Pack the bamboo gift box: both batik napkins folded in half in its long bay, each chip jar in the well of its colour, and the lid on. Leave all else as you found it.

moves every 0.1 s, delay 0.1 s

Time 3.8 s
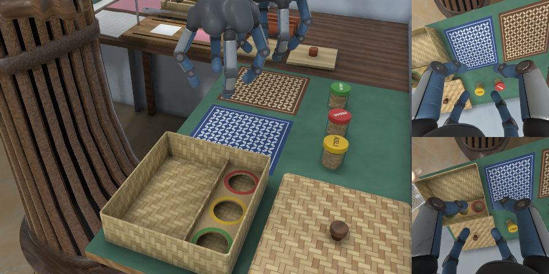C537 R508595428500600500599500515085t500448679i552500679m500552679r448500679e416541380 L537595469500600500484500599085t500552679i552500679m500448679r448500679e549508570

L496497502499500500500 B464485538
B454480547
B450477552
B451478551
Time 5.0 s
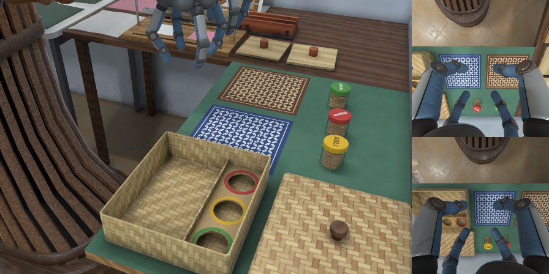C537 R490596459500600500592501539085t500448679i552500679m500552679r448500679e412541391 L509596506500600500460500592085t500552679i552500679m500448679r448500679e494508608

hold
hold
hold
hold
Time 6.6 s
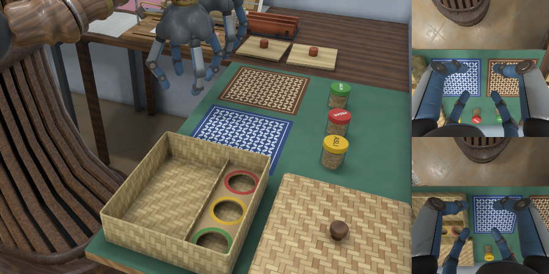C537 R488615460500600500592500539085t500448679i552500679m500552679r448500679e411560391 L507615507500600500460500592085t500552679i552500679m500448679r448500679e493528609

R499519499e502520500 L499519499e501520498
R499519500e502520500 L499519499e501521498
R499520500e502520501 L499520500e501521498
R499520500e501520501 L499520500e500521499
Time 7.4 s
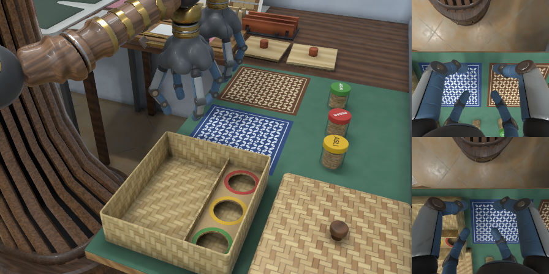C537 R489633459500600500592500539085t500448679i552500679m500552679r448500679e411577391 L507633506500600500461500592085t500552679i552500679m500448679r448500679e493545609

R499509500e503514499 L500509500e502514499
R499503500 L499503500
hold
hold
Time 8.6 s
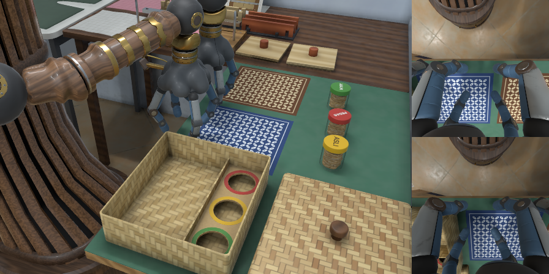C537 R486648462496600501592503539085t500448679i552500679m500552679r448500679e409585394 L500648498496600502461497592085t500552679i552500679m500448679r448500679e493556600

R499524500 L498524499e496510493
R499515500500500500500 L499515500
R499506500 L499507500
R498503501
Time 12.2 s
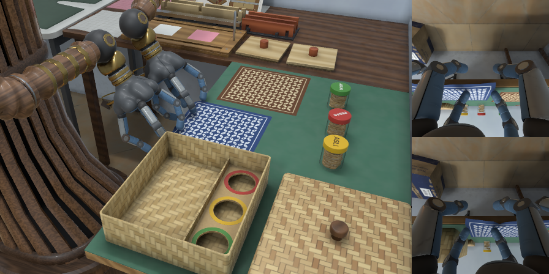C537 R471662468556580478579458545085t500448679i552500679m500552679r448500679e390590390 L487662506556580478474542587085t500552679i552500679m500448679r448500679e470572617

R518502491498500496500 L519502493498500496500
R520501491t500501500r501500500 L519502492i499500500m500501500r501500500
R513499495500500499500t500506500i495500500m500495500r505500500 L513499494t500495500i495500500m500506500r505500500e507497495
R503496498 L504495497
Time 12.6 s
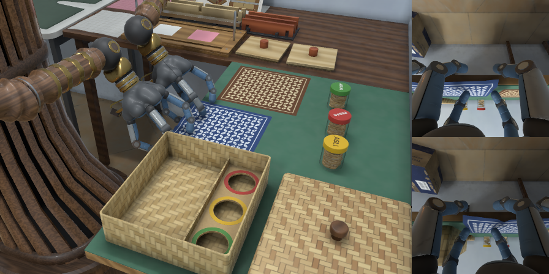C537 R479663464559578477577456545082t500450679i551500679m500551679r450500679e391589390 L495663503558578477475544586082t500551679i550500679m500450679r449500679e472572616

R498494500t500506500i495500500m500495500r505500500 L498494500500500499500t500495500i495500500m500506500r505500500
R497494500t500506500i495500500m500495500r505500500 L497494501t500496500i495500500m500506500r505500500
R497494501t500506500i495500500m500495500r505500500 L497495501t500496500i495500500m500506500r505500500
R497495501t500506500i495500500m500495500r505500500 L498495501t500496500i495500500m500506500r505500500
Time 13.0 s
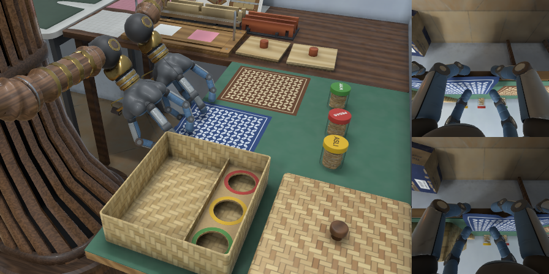C537 R478660465559577477577455546067t500458679i544500679m500545679r456500679e391589389 L494660503559577476476545586068t500545679i544500679m500457679r456500679e472571616

R498495500t500506500i495500500m500495500r505500500 L498494501t500496500i495500500m500506500r505500500
R498495500t500505500i495500500m500495500r505500500 L498494501t500496500i495500500m500506500r505500500
R498494501500500501500t500505500i495500500m500495500r505500500 L497494501500500501500t500496500i495500500m500506500r505500500
R498494501t500505500i495500500m500495500r505500500 L498494501t500496500i495500500m500506500r505500500
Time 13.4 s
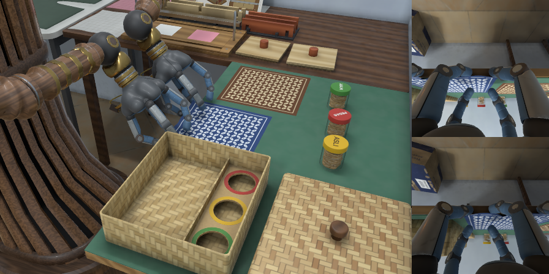C537 R478658465558578477577456546054t500465679i539500679m500539679r462500679e391589389 L493658504558578477475545586055t500539679i538500679m500464679r462500679e472570617

R498496501501500501500t500505500i495500500m500495500r505500500 L498496500501500501500t500496500i495500500m500506499r505500500
R498498500501500502500t500505500i495500500m500495500r505500500 L498498500501500502500t500496500i495500500m500506499r505500500
R498499500501500502500t500505500i495500500m500495500r505500500 L498499500501500502500t500496500i495500500m500506500r505500500
R498499500501500502500t500505500i495500500m500495500r505500500 L499499500501500502500t500496500i495500500r505500500
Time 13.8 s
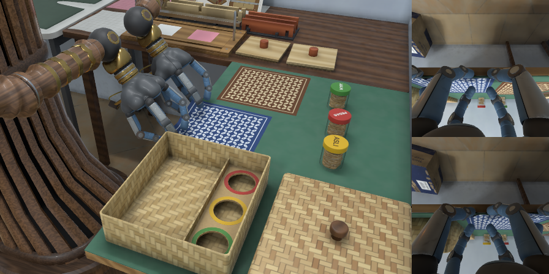C537 R477657465557579478578457545043t500471679i533500679m500534679r467500679e391589388 L493657504557579477474543587045t500535679i533500679m500471679r467500679e473570617

R498499500501500502500t500505500i495500500m500495500r505500500 L498500500501500502500t500496500i495500500m500505500r505500500
R498500500501500502500t500505500i495500500m500495500r505500500 L498499501501500502500t500496500i495500500m500506500r505500500
R498500501501500502500t500506500i495500500m500495500r505500500 L498499501501500502500t500496500i494500500r506500500
R498499501500500502500t500506500i495500500m500495500r506500500 L498499500501500502500t500496500i494500500m500506500r506500500
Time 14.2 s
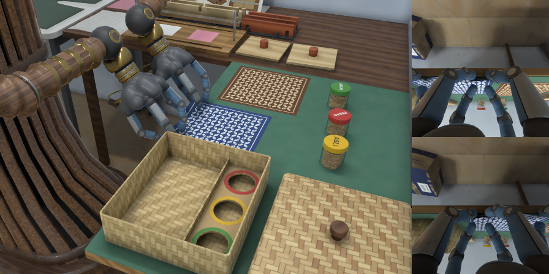C537 R476657465554582479580459544029t500478679i527500679m500527679r474500679e391588388 L492657504554582479473541587032t500529679i526500679m500477679r473500679e474569617

R498499500500500502500t500506500i495500500m500495500r506500500 L498499500500500502500t500496501i494500500m500506500r506500500
R499499500501500502500t500506500i494500500m500494500r506500500 L498499500500500502500t500495500i494500499m500506499r506500499
R499499500501500502500t500501500i494500500m500494500r506500500 L499500500501500502500t500495500i494500500m500506500r506500500
R499500500501500502500t500500499i494500500m500494500r506500500 L499500500501500502500t500494500i494500500m500506500r506500500
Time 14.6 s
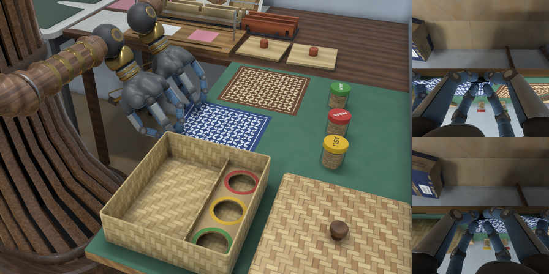C537 R476657465551583480581461544019t500483680i521500679m500522679r480500679e391589388 L492657504552583479472540587021t500524679i520500679m500483679r480500679e474568617

Ri494500500m500494500r506500500 L499500500501500502500t500495500i500500499m500505500r505500500
R498500501501500501500i494500499m500494499r507500499 L499500501t500495500i501500499m500506499r506500499
R498500500501500502500i499500499m500494499r507500499 L498501501501500502500t500494499m500506499r506500499
R498500500501500502500m500494499r506500499 L498500500501500502500t500494500m500506501r506500500
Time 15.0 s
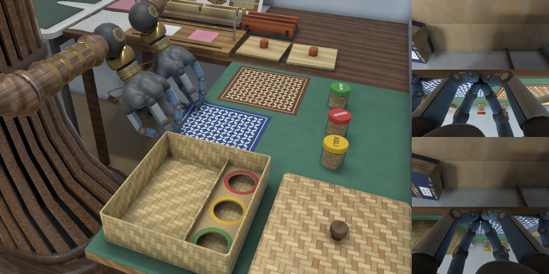C537 R475658466549585481582463544011t500483679i515500679m500514679r488500679e391589388 L491658505549585480471537588006t500516679i519500679m500490679r487501679e475568617

R499500500501500502500m500495500r506500500 L499499500501500502500t500495500m500507502r506499500
R500499500501500502500m499494500r507500501 L499499500501500502500t500494500m499508500r507499499
Rm499493500r508501500 Lt500493499r510500500
Rm499491500r508501499 Lt500491498r511500498
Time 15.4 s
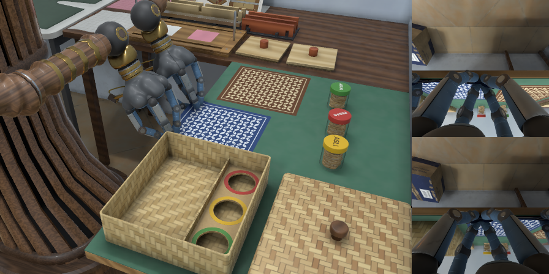C537 R476658466547587482583465543009t500482679i517500679m501511681r491499682e391589388 L491658505546587481470535588002t500513681i520500679m501492683r487500683e476567616

R502493499501500502500t500501499i499500499m499490498 L503493498501500502500t500493497i496500499m499509496r511500494
R508484496502500505500t500505498i493501497m499490493r510501495 L509483496502500505500t500490494i490500496m499514493r517501491
R513476494503500507500r511502494 L514475494503500506500m498515493r518501492
R515473493503500508500 L515473493503500508500t500490494i489499495m498516492r519502491
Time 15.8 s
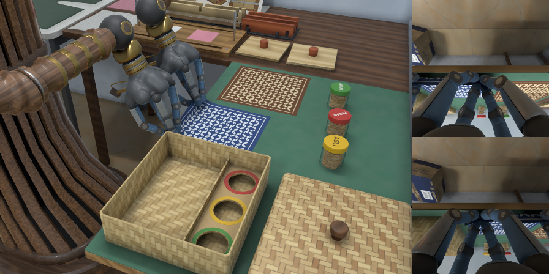C537 R478653465542589484585468542008t500482679i516499679m501510682r492498683e392588388 L494653504542589483468532589000t500511680i518501679m502493683r488498684e478565616

R514474494503500507500m499489493 L514474493503500508500t500492496i492499497m499513494r517501493e519482492
R512476495503500506500t500505498i494501497r511501495 L513476495503500507500i493498497m499512494r516501493e517483491
R508483496502500504500r512501495 L508483497502500504500t500492496m499511495r515501493e511489494
R503493499500500502500i493501497
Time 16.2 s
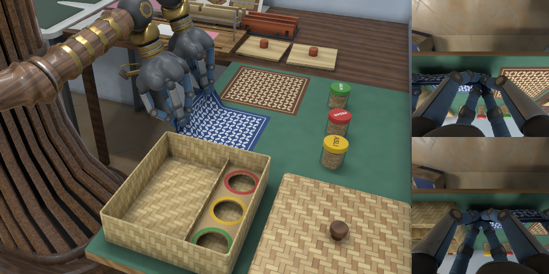C537 R484643462532594488588475541007t500484679i516499678m501511681r492499683e397587389 L500643501532594487465524590000t500512681i518502679m501494682r488499685e485558613

Rt500506497m499487494r514501494 L499498500
Ri492501497m499486494 L499499500
Ri492501496r514501493
Rm499485493r515501493
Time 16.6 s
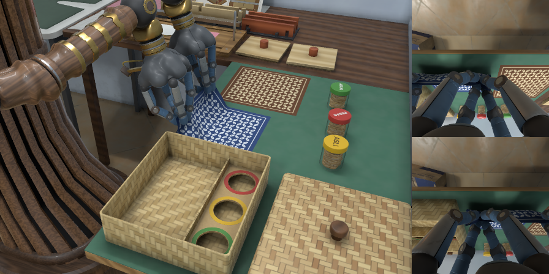C537 R484642462531594487588476541007t500484679i515499679m501510682r492499683e399586389 L500642501532594487465524590000t500511680i518501679m501493682r488499685e486557612

R499499499t500507496i491502495
Ri491502495
R505493497m499485492r515501492 L505493498
R513484494501500501500i490502495r516501492 L513483495501500501500
R521473491m499484492 L522473491501500502500
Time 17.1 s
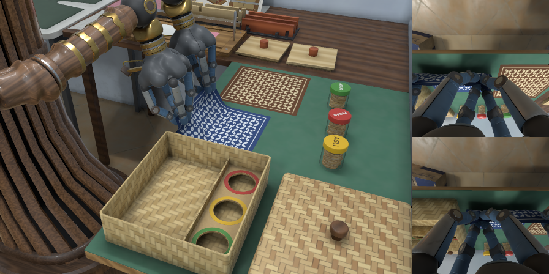C537 R485641462532594487588476541007t500484679i515498679m501510682r492499683e399586389 L501641501532594487465524590000t500511680i518501679m501493682r488499685e487557612

R528465488501500502500t500508496 L528466488501500503500
R531461486501500502500i489502494r517501491e531481497 L531461487e519476487
R532460486501500502500m499483491r518501491 L531460486501500502500e520474485
R531459486501500502500t500509496 L531459486501500502500e519474484
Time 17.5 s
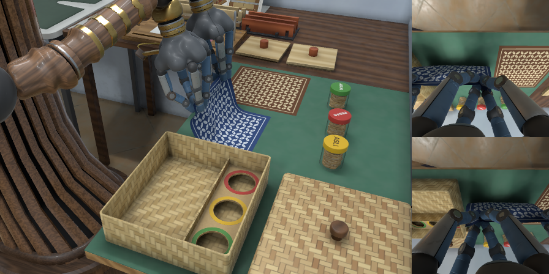C537 R498625456528595489589479541006t500484679i515497679m502509682r492499683e413578388 L514625496528595489464521591000t500511680i518501679m501493683r488499685e496546606

R530458487501500502500t500509495i488503493m498482490r519501490 L530458486501500502500e517475485
R524456486t500510495 L524455487500500501500e515476485
R517453486500500499500i488503493 L517453487e514476486
R508450486499500497500e518466482 L508450486499500498500e513476487
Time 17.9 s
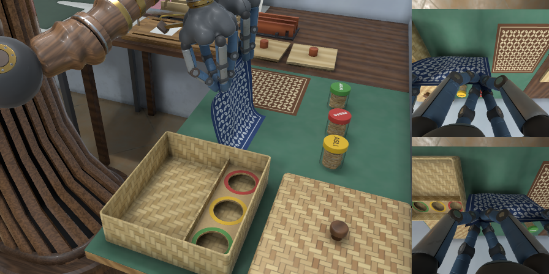C537 R510609451525596490589481540006t500484679i515497679m501509682r492499683e422570387 L525609491525596490463519591000t500511680i518501679m501493683r488499685e501537602

R499448485498500496500e516448469 L499449486499500496500e511476487
R492451480499500496500e507438460 L492452481499500496500t500492496i492499496m499513494r517501492e511478482
R487458473499500497500e496436456 L487458473499500496500t500491495i491499496m499514493r518501491e512481472
R483470463e481453460 L483469463t500490495i490499495m499516492r519501491e512486462
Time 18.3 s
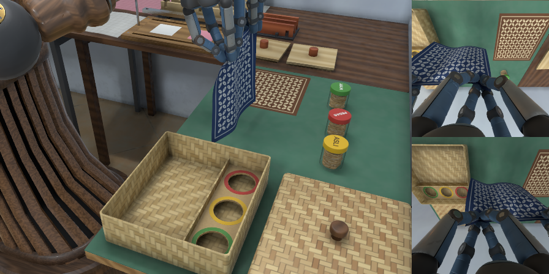C537 R511587444530595488588477541006t500484679i515497678m501509682r492499683e428550374 L527587484529595488464522591000t500511680i518501679m501493682r488499685e507527596

R479482455e466478467 L480482456e512491453
R478492451e458494471 L479492452t500491495i491498496m499514493r518501491e508496448
R478498451e455499475 L478497451t500493496i494498497m499511495r515501493e505499447
R478500451e454501479 L478499451e502500447
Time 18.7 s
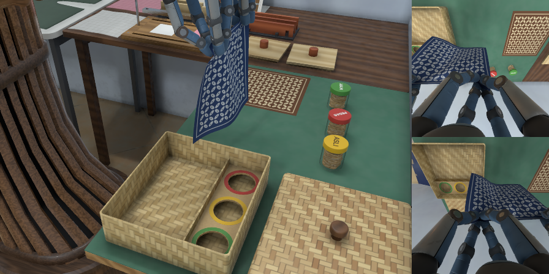C537 R503578426531594488588476541006t500484679i514497678m501509682r492499683e415537359 L519578465531594488464523591000t500511681i518502679m501494682r488499685e511522576

R478500452500501501500e454501482 L479499452499500501500e500501448
R478499453e456499484 L479499453t500492496i492499496m499513494r517501492e496499449
R479499453500500502500e457498487 L479499453t500491495i491499496m499514493r518501491e495498448
R479499453e458498489 L479499454500500500500t500490495i490498495m499516492r519501491e491498449
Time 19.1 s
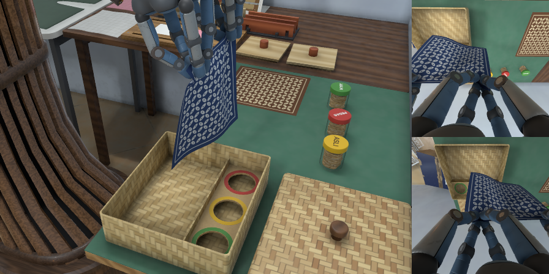C537 R493578402530595488588477541006t500484679i514497678m501509682r492499683e389537348 L509578441529595489464522590000t500511680i518502679m501493682r488499685e511521547

R480499455e460498492 L480499456t500489494i489498494m499517491r521501489e490499451
R483499462e467499494 L483499463t500488494i488498494m499518491r522501489e489499461
R487499472e477499497 L487499473499501500500t500488493i487498493m499519490r523501488e491499471
R492499485e488500499 L493499486
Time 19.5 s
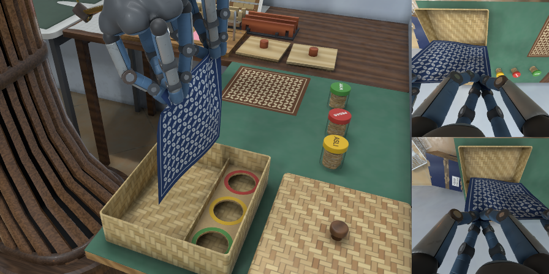C537 R485578383529595489588477541006t500484679i514497678m501509682r492499683e373536346 L501578422529595489463521591000t500511680i518502679m501494682r488499684e506520529

Re497499499 L497499497t500489494i488498494m499518491r522501489
L500500502i489498495m499516492r520501490
R500498502 Lt500492496i493498497m499512494r516501492
Lt500493496i494498497m499511495r515501493
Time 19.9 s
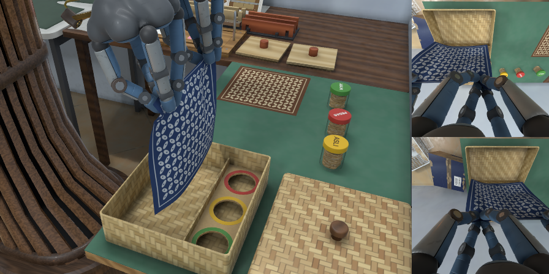C537 R484578380529595489589478541006t500484679i514497678m501509682r492499683e372536345 L500578420529595489464522591000t500511680i518502679m501494682r488499685e506520528

hold
hold
R499499502 L498499503
hold
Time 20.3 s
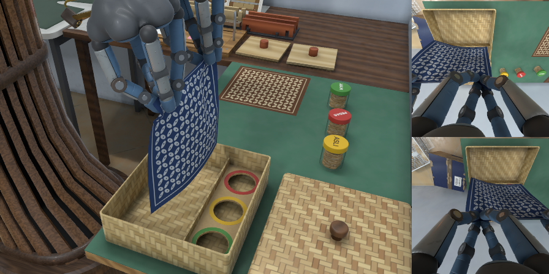C537 R484578380529595488589478541006t500484679i514497678m501509682r492499683e372536345 L500578419529595488464522591000t500511680i518502679m501494682r488499685e506520528

hold
hold
hold
hold
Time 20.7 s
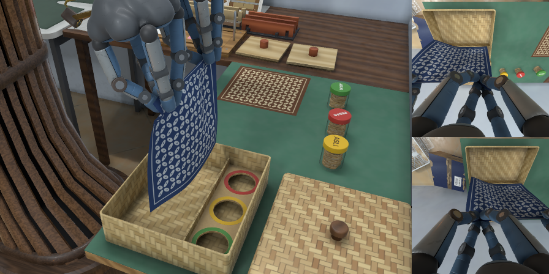C537 R484578380529595488589478541006t500484679i514497678m501509682r492499683e372536345 L500578420529595488464522591000t500511680i518502679m501494682r488499685e506520529

hold
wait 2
R498512503501500503500 L499512502501500503500
R497526503503500506500 L497526502502500506500
R497540503504500508500 L496540502503500509500e494521497
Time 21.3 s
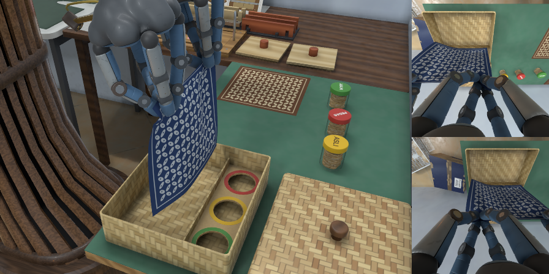C537 R483584381525596491590481540006t500484679i514497678m501509682r492499683e373538346 L499584420525596490463519591000t500511680i518502679m501494682r488499685e505524529

R496547503504500510500 L496547503504500510500e493522497
R495547504503500510500 L495547503504500509500t500492496i493498497m499512494r516501492
R492541505503500508500 L493541504503500508500t500491495i491498496m499513493r518501491
R482529509502500506500 L482529509502500506500t500490495i490498496m499515493r519501491
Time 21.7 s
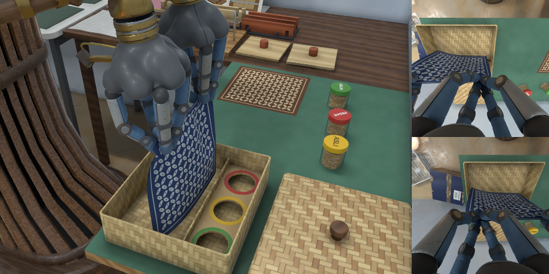C537 R482602382512599495591491540006t500484679i514497678m501509682r492499683e375544349 L497602421512599496461509592000t500511680i518502679m501494682r488499685e503531528

R471518513501500504500e486509503 L471519514501500504500i489498495m499516492r520501490
R466514515501500503500e481507502 L466515515501500503500i491498496m499514493r519501491
R466516515501501503500 L467517515501500503500t500493496i494498497m499511494r515501493
R471523513501500503500 L471522513501500503500e495515504
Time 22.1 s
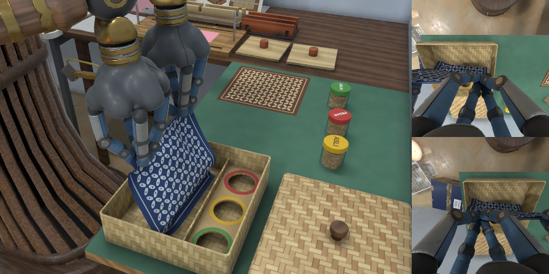C537 R469612387506600498592495539006t500484679i514497678m501509682r492499683e369548350 L485612426506600498461505592000t500511680i518502679m501494682r488499685e501540530

R477529511502500504500 L476528511502500503500
R480532509502500504500 L480532509502500503500t500492496i493498497m499511495r516501493
R483533508501500503500 L483534508501500503500
R493529504500500502500 L493530504500500503500
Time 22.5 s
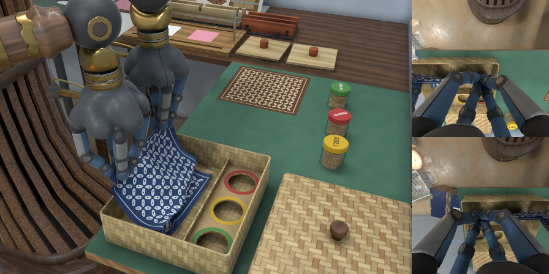C537 R459625391502600500592499539006t500484679i514497678m501509682r492499683e361555353 L475625430502600500461501592000t500511680i518502679m501494682r487499685e498547531

R504525499 L505525499e495508497
R516520494 L516520495m499513494r517501492
R522516492 L523516492500500500500m499512494r516501492
R524514492500500500500 L524515491t500491495i492498496m499513493r518501491
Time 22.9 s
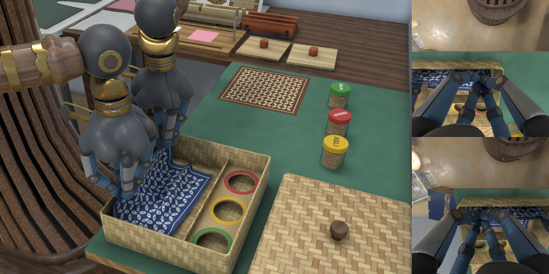C537 R464637389500600500592500539006t500484679i514497678m501509682r492499683e365560356 L480636428499600500461499592000t500511680i518502679m501493682r488499685e495552530

R523514492e523501502 L522514492t500491495i490498495m499515492r519501491
R519514493 L519514493t500490495i489499495m499517492r520501490
R517514494 L517514494i488499494m499518491r522502489
R514514495 L514515495t500489494i487499493m499519490r523501488
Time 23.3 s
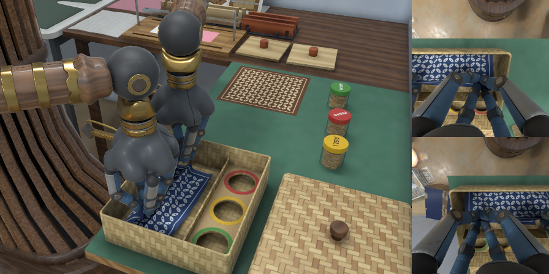C537 R473644385499600500592500539006t500484679i514497678m501509682r492499683e374561357 L489643424499600501461499592000t500511680i518502679m501494682r488499685e493553527

R513514495 L512515496m499519490r523501488
R512514496 L511515497t500490494i489498494m499517491r521501489e495500490
R511514496 L511514497t500491495i490498495m499515492r519501490
R510514497 L511513497t500490494i489498494m499517491r521501489
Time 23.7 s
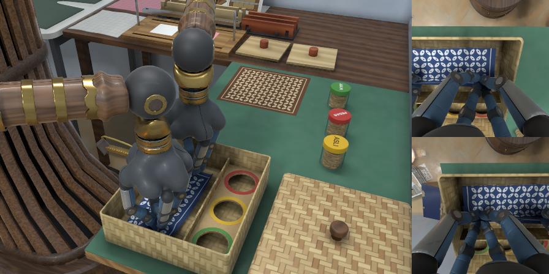C537 R478649383499600500592500539006t500484679i514497678m501509682r492499683e378562359 L494650422499600501461499592000t500511680i517502679m501494682r488499684e491554524

R509513497 L510513497t500488494i488497494m499518491r522501489
R505507499 L505507498t500489495i489497495m499516492r521501490
R501501500 L501501500t500490495i490497496m499515493r520500491
Lt500492495i491498496m499514493r518501491
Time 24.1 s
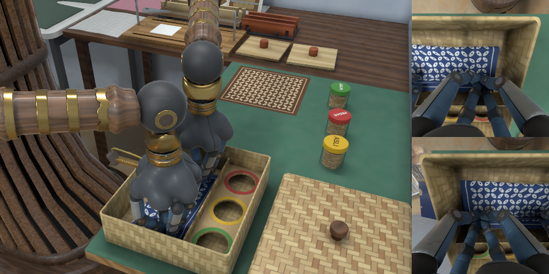C537 R482654382500600500592500539006t500484679i514497678m501509682r492499683e381564361 L497654420499600500461499592000t500511680i517502679m501493682r488499685e489555521

Lt500493496i494498497m499511495r516501493
hold
hold
R500499502 L500499502
L500499502
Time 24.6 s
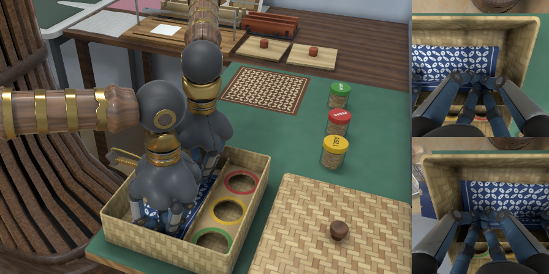C537 R482654382500600500592500539006t500484679i514497678m501509682r492499683e381564361 L497654421499600500461500592000t500511680i518501679m501493682r488499684e489555521

R500499501
R500499501
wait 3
R500498502t500509495 L500498500t500493497r515501493
R500497502t500507496i492503496m499488492r513501493 L500497500t500495497i493499498m499508496r511501495
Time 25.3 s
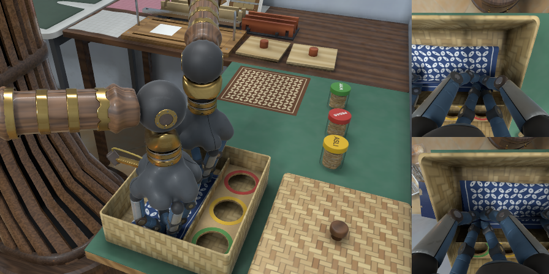C537 R482654382500600500592500539006t500484679i514497678m501509682r492499683e381564361 L497654421499600500461500592000t500511680i518501679m501493683r488499684e489555521

R501496502t500500499i501503500m499502496r498501497 L500496500t500502498i497499499m499497497r501501496
R501496502t500491500i511503501m499513498r484501498 L500496499t500512499i504499499m499486498r491501495
R501493502t500490500i513502501m499519500r481500498 L499494499t500517500i508499499m499480498r492501492
R501490502t500500501i502501502m499505499r492500498 L499491500t500501500i497499500m499493498r498501495
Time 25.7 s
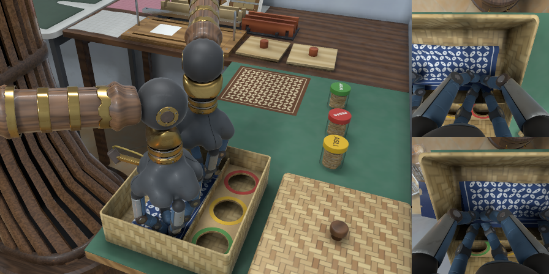C537 R482653382500600500592500539012t500482678i516499678m501514680r489500681e382563361 L498653420499600500461500592005t500514679i517501679m501490680r487500682e489554521

R500487502t500501500i501500501m499503499r496500499 L499486500t500498500i499499501m500497499r496500500
R500483502t500498500i502500500m500501498r497500499 L499483500t500501499i503500500m500497499r493500501
R499477502t500490499i509500499m500509499r491500499e504490493 L499478501t500511500i511500500m500490500r488500501
R499472502t500486500i514500500m500513500r487500500e504487492 L500472502t500515500i516500500m500485500r484500501e508487500
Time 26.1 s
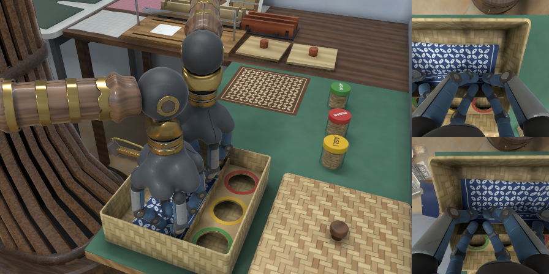C537 R483648383500600500592500539025t500478679i522500679m500523679r478500679e382562360 L498648419500600500461500592021t500520679i520500679m500479679r480500678e490553521

R499465502e504486492 L500464504t500511500e511483502
R501460506t500499500i502500500m500502500r498500500e506486493 L501460509t500500499i501500500m500499500r499500500e512483508
R504468522t500497500i504500500m500504500r496500500e514492498 L505468524t500502500i503500500m500497500r498500500e514490522
R508480539t500492500i509500500m500509500r491500500e522499504 L509480540t500507500i508500500m500492500r493500500e515497536
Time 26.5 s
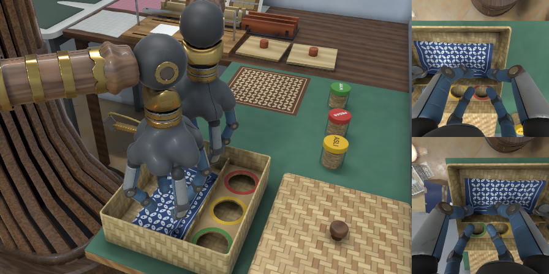C537 R483632385501600500592500539047t500466679i533500679m500533679r467500679e384555356 L498632422500600500461500592045t500532679i532500679m500468679r468500679e497545528

R511491551t500486500i515500500m500515500r485500500e528505510 L511491551t500514500i514500500m500486500r486500500e514503545
R512496554t500485500i516500500m500516500r484500500e531508513 L512497554t500516500i517500500m500483500r483500500e511504548
R512499554e532509516 L511500554r487500500e508504548
R511499553e532509517 L511499554t500506500e506503548
